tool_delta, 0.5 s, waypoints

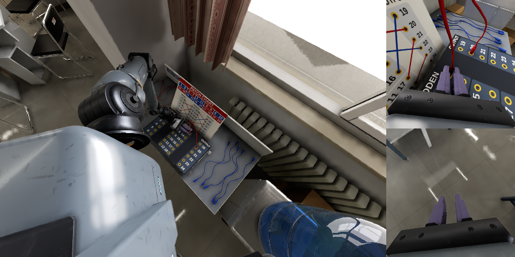R -431 924 -144, -51 86 -9, -29 -7 96, 24. L -38 865 315, 72 56 -42, -50 0 -87, 11. Base. Head 74 69. Camera 1745, 0 93 36, 100 0 0

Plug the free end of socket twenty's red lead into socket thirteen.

R500500500 L496500503500500500490 B500500500
